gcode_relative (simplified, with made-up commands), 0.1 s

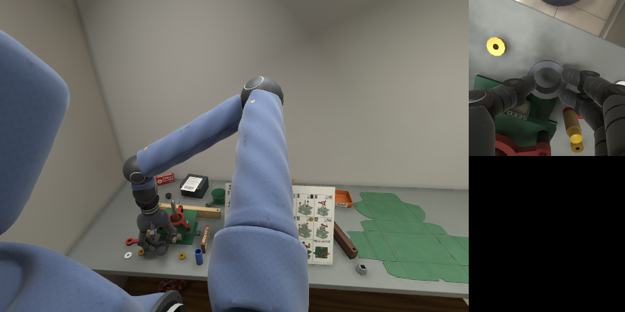R 511 158 61, -1 -1 -100, -41 91 0, 31, tips 0 -26 177, 15 28 178, -15 28 178. Base. Camera 10 -239 798, 84 16 -51, 19 -98 -1

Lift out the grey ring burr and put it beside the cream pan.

G91 G1 X0.0 Y-0.2 Z-5.2 A0.0 B0.1 C0.3 S16.3
